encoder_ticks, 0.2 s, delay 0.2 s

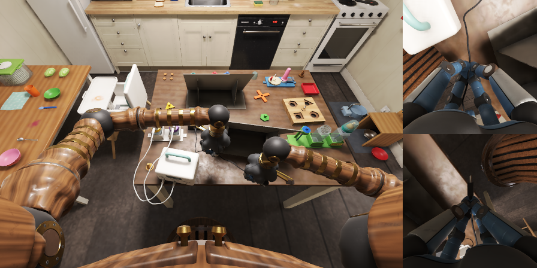R joints 80 62 -125 140 46 -92 -31, 368 -243 155, 0 0 -100, -16 99 0, 0, tips 0 -7 182, 9 2 183, 0 13 182, -10 3 184. L joints 23 60 -100 110 -121 92 98, 496 -62 162, 0 0 -100, 99 17 0, 0, tips 0 10 181, 11 1 180, 4 -9 183, -7 -1 182. Torso joints 586. Base. Head 0 57. Camera 106 -2 937, 54 0 -84, 0 -100 0
2957,2756,627,3642,2573,1003,1698,0,0,-7,182,9,2,183,0,13,182,-10,3,184,2308,2732,914,3296,669,3090,3168,0,0,10,181,11,1,180,4,-9,183,-7,-1,182,586,0,0,2048,2048,2699

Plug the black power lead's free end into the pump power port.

2957,2756,627,3642,2573,1003,1698,0,0,12,173,-17,0,170,0,-12,168,18,0,169,2313,2733,913,3297,670,3090,3165,0,0,-21,160,-27,0,151,0,35,150,37,0,150,586,0,0,2048,2047,2700
